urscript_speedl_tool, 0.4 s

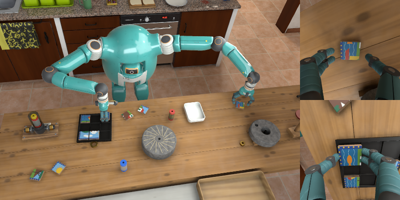R -218 1295 960, 0 100 0, 9 0 -100, 52, tips 0 -34 146, 12 35 147, -12 35 147. L 665 1299 1098, 1 100 1, 97 0 -26, 76, tips 0 47 145, 12 -46 147, -12 -46 147. Base. Camera 1338, 3 76 64, 100 -4 0

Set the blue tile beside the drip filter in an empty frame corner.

speedl(in_tool([-0.002, 0.003, 0.019, 0.00, 0.00, 0.00]), a=5) # right
rq_move(180) # right
set_thumb([0.000, 0.000, 0.000]) # right
set_index([0.000, 0.000, 0.000]) # right
set_middle([0.000, 0.000, 0.000]) # right
speedl(in_tool([0.000, 0.000, 0.000, 0.00, 0.00, 0.00]), a=5) # left
rq_move(101) # left
set_thumb([0.000, 0.000, 0.000]) # left
set_index([0.000, 0.000, 0.000]) # left
set_middle([0.000, 0.000, 0.000]) # left
set_base([0.000, 0.000, 0.000])
